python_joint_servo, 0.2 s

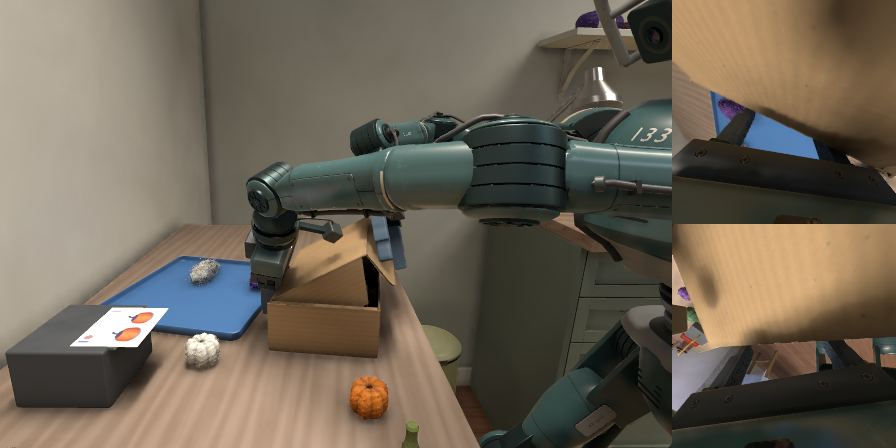R joints 95 25 -93 90 -60 68 73, 442 25 123, -21 50 -84, -28 -85 -44, 91. L joints 94 11 -109 48 -54 59 27, 633 18 55, 11 -45 -89, 6 90 -44, 76. Torso joints 361. Base. Camera 476 634 337, 9 -96 -26, -99 -10 2
right.servo_j([1.655, 0.433, -1.618, 1.565, -1.050, 1.190, 1.277])
right.gripper.move(0.091)
left.servo_j([1.643, 0.184, -1.909, 0.846, -0.946, 1.029, 0.464])
left.gripper.move(0.076)
torso.move(0.361)
base.move(0.000, 0.000, 0.000)

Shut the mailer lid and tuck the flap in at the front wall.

right.servo_j([1.659, 0.434, -1.621, 1.564, -1.058, 1.187, 1.282])
left.servo_j([1.643, 0.187, -1.910, 0.852, -0.946, 1.025, 0.472])
